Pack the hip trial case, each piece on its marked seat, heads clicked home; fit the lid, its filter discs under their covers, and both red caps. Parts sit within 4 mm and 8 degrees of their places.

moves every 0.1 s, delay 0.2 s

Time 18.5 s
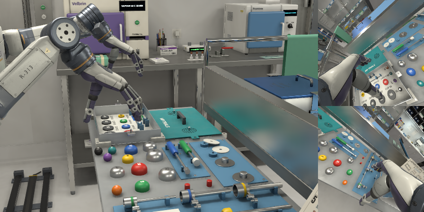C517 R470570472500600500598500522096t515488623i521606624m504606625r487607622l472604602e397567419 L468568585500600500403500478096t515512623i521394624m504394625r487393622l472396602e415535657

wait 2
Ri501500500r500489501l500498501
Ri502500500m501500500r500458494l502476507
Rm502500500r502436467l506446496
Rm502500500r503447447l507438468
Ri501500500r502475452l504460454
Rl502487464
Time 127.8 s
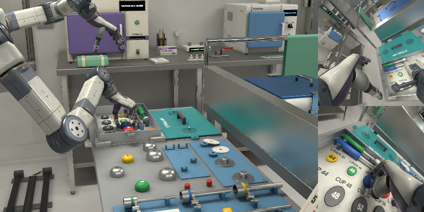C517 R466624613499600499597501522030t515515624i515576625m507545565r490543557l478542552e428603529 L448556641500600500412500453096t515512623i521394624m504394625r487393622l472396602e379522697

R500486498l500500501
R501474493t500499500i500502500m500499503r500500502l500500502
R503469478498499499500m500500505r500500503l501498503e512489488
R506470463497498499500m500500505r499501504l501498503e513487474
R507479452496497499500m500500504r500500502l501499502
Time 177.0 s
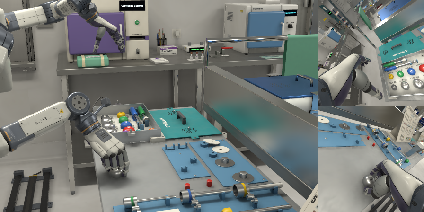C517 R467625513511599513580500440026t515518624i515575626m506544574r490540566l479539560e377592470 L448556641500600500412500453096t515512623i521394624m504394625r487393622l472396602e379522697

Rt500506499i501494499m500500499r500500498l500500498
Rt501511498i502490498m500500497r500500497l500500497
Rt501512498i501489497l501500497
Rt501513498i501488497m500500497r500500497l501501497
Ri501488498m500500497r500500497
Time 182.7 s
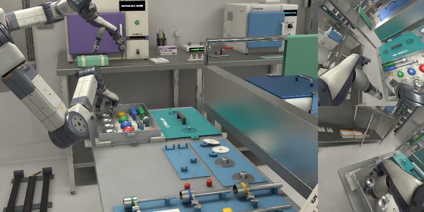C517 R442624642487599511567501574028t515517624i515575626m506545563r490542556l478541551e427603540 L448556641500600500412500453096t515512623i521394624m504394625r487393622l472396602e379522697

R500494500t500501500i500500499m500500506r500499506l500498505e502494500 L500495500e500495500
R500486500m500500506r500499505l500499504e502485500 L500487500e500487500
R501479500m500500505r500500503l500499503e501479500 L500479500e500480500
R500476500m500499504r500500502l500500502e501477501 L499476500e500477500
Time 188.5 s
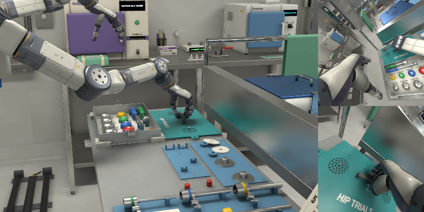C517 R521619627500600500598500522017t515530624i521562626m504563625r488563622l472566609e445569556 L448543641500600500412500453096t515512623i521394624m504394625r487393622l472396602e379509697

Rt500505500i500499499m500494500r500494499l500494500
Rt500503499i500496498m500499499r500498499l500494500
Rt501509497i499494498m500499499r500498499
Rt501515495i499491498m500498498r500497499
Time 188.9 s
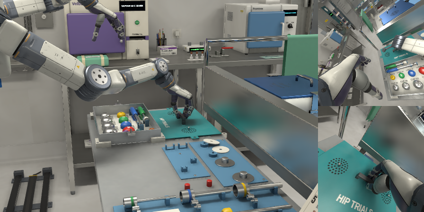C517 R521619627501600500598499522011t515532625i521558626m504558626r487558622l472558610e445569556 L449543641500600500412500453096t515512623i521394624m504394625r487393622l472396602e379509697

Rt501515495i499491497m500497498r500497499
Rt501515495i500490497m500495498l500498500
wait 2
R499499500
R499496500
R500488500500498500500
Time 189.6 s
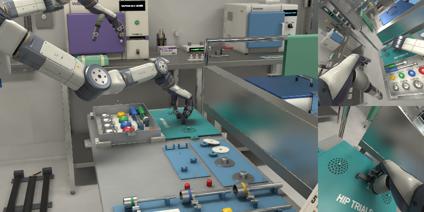C517 R521619627501600500598500522009t515533624i522557626m504558625r487558622l472553610e445569556 L448543641500600500412500453096t515512623i521394624m504394625r487393622l472396602e379509697

R499476500500496500500
R494461499500496500500
R486453498500496500500
R470463494e502505478
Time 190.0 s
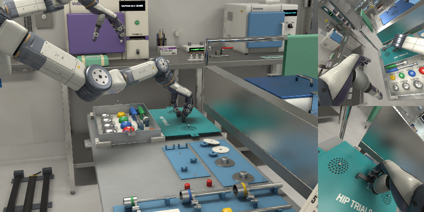C517 R521616627500600500597500525009t515533624i522558626m504558625r487558622l472553610e445569555 L449543641500600500412500453096t515512623i521394624m504394625r487393622l472396602e379509697

R455478491
R446491488500499501500
R445494488
R445497488
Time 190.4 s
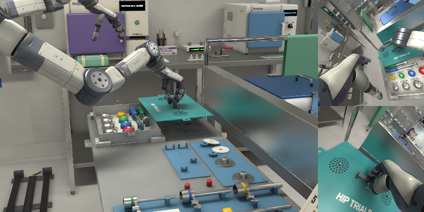C517 R510601625501600500596499528009t516533624i522558626m504558625r487557622l472553610e446572546 L449543641500600500412500453096t515512623i521394624m504394625r487393622l472396602e379509697

R445498489
R445499489e485516483
R447499489e486514485
R453499490e487512489
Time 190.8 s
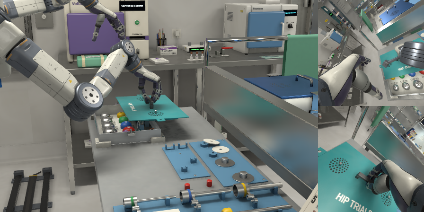C517 R487600619501600500596499529009t516533624i522558626m504558625r487557622l472553610e439581537 L449543641500600500412500453096t515512623i521394624m504394625r487393622l472396602e379509697

R461499492e489510493
R476499495
R488499498
R496499500
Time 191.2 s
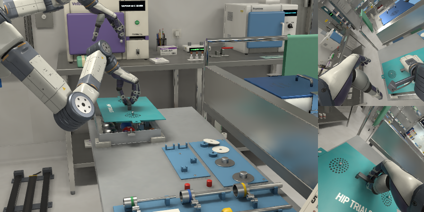C517 R467600615501600500596499529009t516533624i522558626m504558625r487557622l472553610e434586532 L449543641500600500412500453096t515512623i521394624m504394625r487393622l472396602e379509697

hold
Rt499515495i499489496m500497499
hold
hold
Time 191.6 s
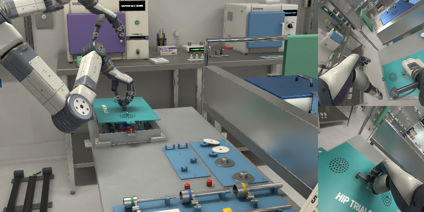C517 R464601614500600500596500529009t516533624i522558626m504558625r487557622l472553610e433587531 L449543641500600500412500453096t515512623i521394624m504394625r487393622l472396602e379509697

R500499499501501499500
R501501499502502497500
R501504499502502498500
R500505500
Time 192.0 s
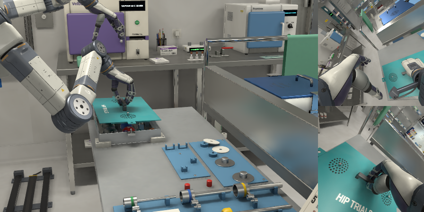C517 R464601614500600500596500529009t515533624i522558626m504558626r487557622l472553610e433587531 L449543641500600500412500453096t515512623i521394624m504394625r487393622l472396602e379509697

hold
hold
hold
R499499499500500499500
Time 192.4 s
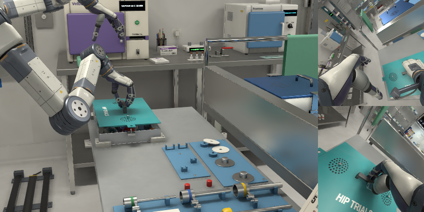C517 R464603614502600502596497527009t515533624i522558626m504558626r487557622l472553610e431588530 L449543641500600500412500453096t515512623i521394624m504394625r487393622l472396602e379509697

R499501499500501498500
R499503500
R500505500
R500506500
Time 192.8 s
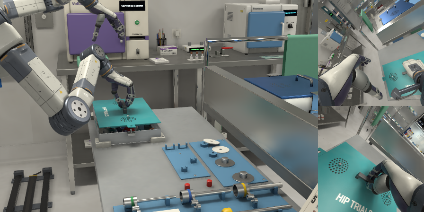C517 R464603614504600502596496526009t515533624i522558626m504558626r487557622l472553610e431588530 L449543641500600500412500453096t515512623i521394624m504394625r487393622l472396602e379509697

R500506500
R499503500
hold
hold
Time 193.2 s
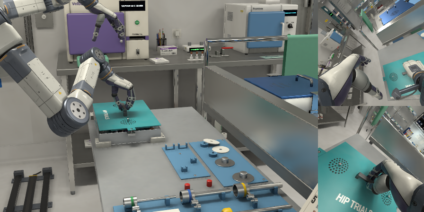C517 R464606614504600502597496526009t515533624i522558626m504558626r487557622l472553610e430589529 L449543641500600500412500453096t515512623i521394624m504394625r487393622l472396602e379509697

hold
R500501499
R500503499
R500504499
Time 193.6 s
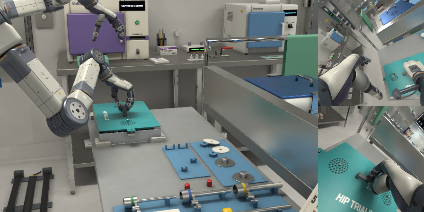C517 R464607614504600502597496526009t515533624i522558626m504558626r487557622l472553610e430589529 L449543641500600500412500453096t515512623i521394624m504394625r487393622l472396602e379509697

R500504500t499511497i499492497m500498499
Rt500504499i500497499m500499500r500499500
R499499500t500499500i500501500m500501500r500501500l500501500
R499499500501500500500t500497500i500503500m500504500r500504500l500504500
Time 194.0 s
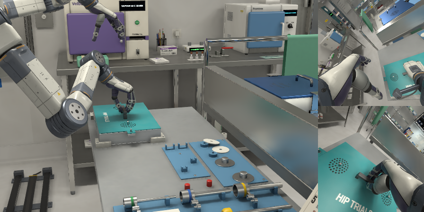C517 R465609614504600502597496526009t515533624i522557626m504558625r487557622l472553610e429590528 L449543641500600500412500453096t515512623i521394624m504394625r487393622l472396602e379509697

Rt500495500i500505500m500505500r500505500l500506500
Rt500491500i500511499m500509500r500510500l500513500
Rt500495500i500508499m500506500l500510500
Rt500498500r500505500l500507500
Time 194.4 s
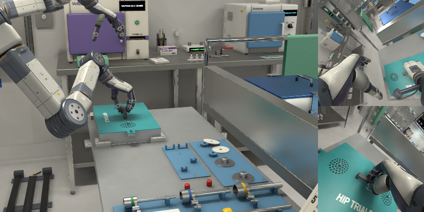C517 R464608614504600503597495526016t515530625i522560626m504561626r487561622l472556609e429590528 L449543641500600500412500453096t515512623i521394624m504394625r487393622l472396602e379509697

Rl501506500
Rt500497500i500505501m500503500r501499499
Rt499485502i501516503m501512502r501488493l502498498
Rt500472501i502530501m501526502r502476476l505479488
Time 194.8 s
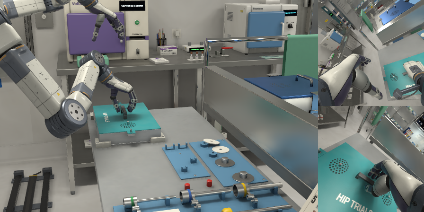C517 R464608614504600503597495526027t515525625i522568625m504567626r487568622l472567610e429590528 L448543641500600500412500453096t515512623i521394624m504394625r487393622l472396602e379509697

Rt500467498i502530498m502533500r502473457l507469469
Rt501476497i501521496m502528498r502484453l504477458
Rt500487497r501495471l502489465
Rl500499482
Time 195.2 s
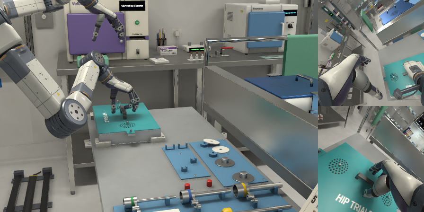C517 R464608614504600503597495526078t515501626i523596627m505591628r489544598l477548597e429590528 L448543641500600500412500453096t515512623i521394624m504394625r487393622l472396602e379509697

Rr500500498l501500495
R501499499t500506501i500496500m500494500r500501497l500501496
R504492491t500511501i500489500m500488500r500501497
R509485481t500514501
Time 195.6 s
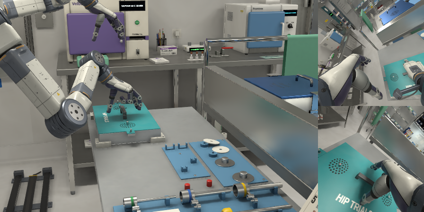C517 R464608614504600503597495526096t515488623i523603625m506606626r490539569l479538563e429590528 L448543641500600500412500453096t515512623i521394624m504394625r487393622l472396602e379509697

R519485468499499500500t500512500m500489500e510489472
R529490458499498501500t500512500i501493499m500489500e510485460
R535494455499497501500t500506500i500490500m500488500e507483457
R538497456500497501500t500506500i500495500m500495500e504482458
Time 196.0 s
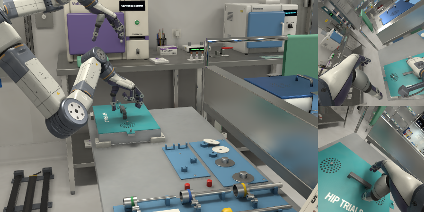C517 R468604606504600502596495526076t515502624i523592626m506594626r490540566l479539560e431587521 L448543641500600500412500453096t515512623i521394624m504394625r487393622l472396602e379509697

R541499459500497501500t500504500i500495500m500495500
R543499461499497501500i500499500m500499500r500500499
R546499464499497500500t500508500i500496500m500496499r500500498l500500498
R548499467500497500500t500502500i500499500m500498500r500500499l501500500
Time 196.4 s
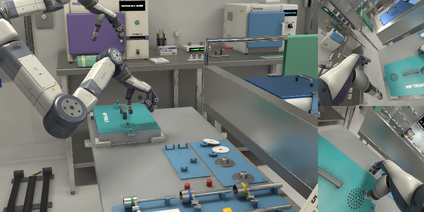C517 R484602588502600502595497530059t515510624i523584625m506584626r490540566l478539560e434580504 L448543641500600500412500453096t515512623i521394624m504394625r487393622l472396602e379509697

R549500469500498500500t500507499i500496499m500495499r500500499l501500499
R551501470500498500500t500497500i501500500m500500501r500500501l500500501
R551503473499498500500i500501500m500501500
R552504474499498500500
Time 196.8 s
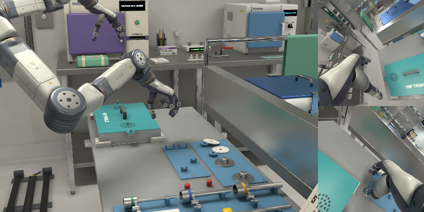C517 R504602574501600501594498534050t515515624i524581625m506580625r490540565l479539559e437573497 L448543641500600500412500453096t515512623i521394624m504394625r487393622l472396602e379509697

R552506476
R552509478500499500500
R551515480500499500500
R549521482500499500500
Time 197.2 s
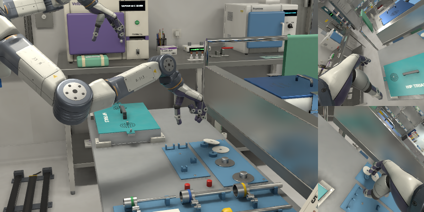C517 R527604563500600500593500537054t515513624i524581625m506581625r490540566l478539560e442568499 L448543641500600500412500453096t515512623i521394624m504394625r487393622l472396602e379509697

R538526488
R527527494
R514521499
R506511501
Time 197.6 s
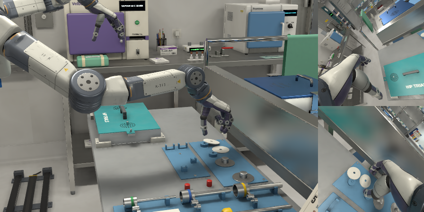C517 R546612555499600501592500538054t515512624i524582625m506581625r490540566l478539560e450564511 L449543641500600500412500453096t515512623i521394624m504394625r487393622l472396602e379509697

R501505502
hold
hold
R500500500
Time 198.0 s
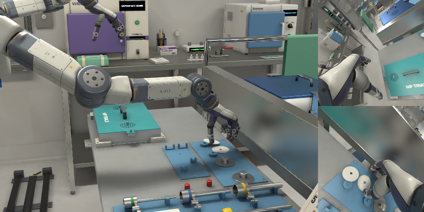C517 R550617555500600501592500538054t515512624i524582625m506581625r490540566l478539560e451563517 L448543641500600500412500453096t515512623i521394624m504394625r487393622l472396602e379509697

R500501500
R500507500
R499513501
R499515501
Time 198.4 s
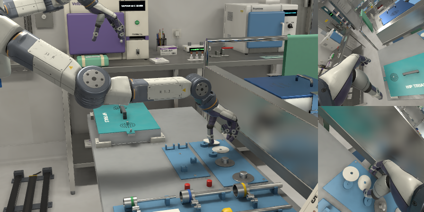C517 R550618555500600500592500538054t515512624i524582625m506581625r490540566l478539560e451563517 L448543641500600500412500453096t515512623i521394624m504394625r487393622l472396602e379509697

R500513501
R500509500
R500504500
R500502500
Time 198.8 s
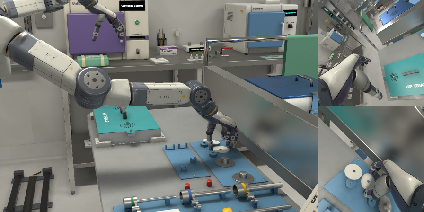C517 R550624555500600500592500538054t515512624i524582625m506581625r490540566l478539560e451564519 L448543641500600500412500453096t515512623i521394624m504394625r487393622l472396602e379509697

hold
hold
Rt500505500i500495500m500495500
hold
Ri500495500
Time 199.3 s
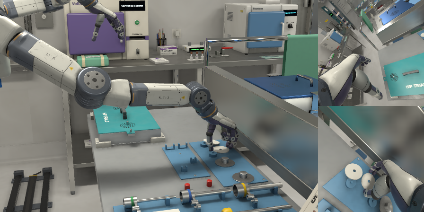C517 R550624555500600500592500538054t515512624i524582625m506581625r490540566l478539560e451565520 L448543641500600500412500453096t515512623i521394624m504394625r487393622l472396602e379509697

Rt500500499i500495500m500501500
Rt500499500i500495500
Rt500502500i500499500m500499500
Rt500508500i500498500m500496500r500500498l501500498
Rt501509499m500495499r500500497
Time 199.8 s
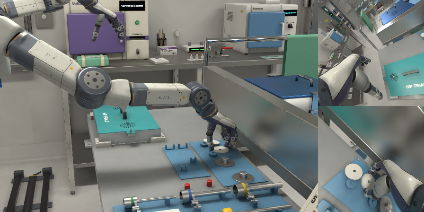C517 R550624556500600500592500538048t515514624i524576625m506579625r490540566l478539560e451565520 L448543641500600500412500453096t515512623i521394624m504394625r487393622l472396602e379509697

Rt501509499i500497499l501501497
Rt501507499i500496499m500495499r500500497l501500497
Rt500505500r500500497
Rl500500498
